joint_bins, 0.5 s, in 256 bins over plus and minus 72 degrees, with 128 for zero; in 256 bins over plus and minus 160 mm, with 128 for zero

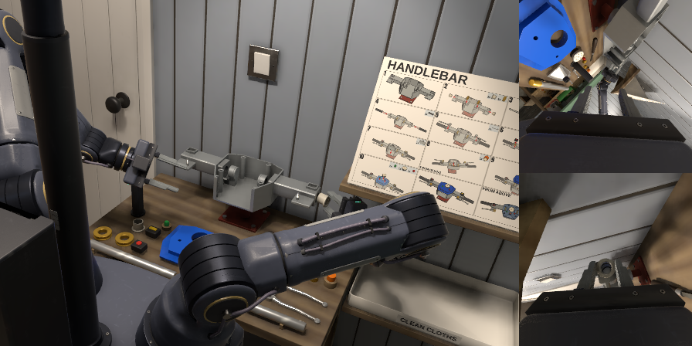R joints 47 62 26 83 72 49 -52, 633 -245 140, 69 72 -9, -17 4 -98, 35. L joints 31 33 14 123 77 47 -32, 439 103 205, 38 -87 -32, 64 0 77, 50. Torso joints 560. Base. Camera -473 -458 850, 81 31 -50, 40 -91 9

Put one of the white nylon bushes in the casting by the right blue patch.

128 128 128 129 128 128 128 0 128 128 128 128 128 128 128 115 128 128 128 128
